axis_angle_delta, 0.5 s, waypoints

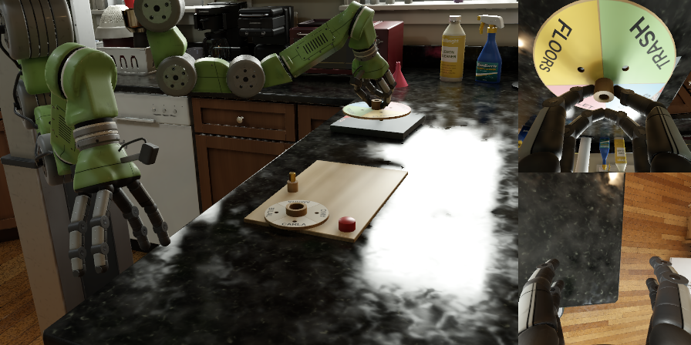R 431 -443 117, 30 -22 -93, 5 -97 24, 126, tips 18 -74 147, 18 74 147, -18 74 147, -18 -74 147. L 543 527 111, 13 45 -89, -96 28 0, 20, tips 18 17 146, 18 -19 146, -18 -5 141, -18 5 141. Base. Camera 917 -981 483, -42 84 -35, 90 43 -5

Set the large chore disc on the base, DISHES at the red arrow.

right position: 0.0 0.0 0.0; index: 0.0 0.0 0.0; middle: 0.0 0.0 0.0
left position: -1.8 7.3 0.0; rotation: 0.00 -0.01 1.00 40.4; gripper: 0.5; thumb: 0.0 -2.9 -1.5; index: 0.0 4.2 -2.4; middle: 0.0 2.5 -1.6; ring: 0.0 -2.5 -1.6
base: 0.0 0.0 0.0
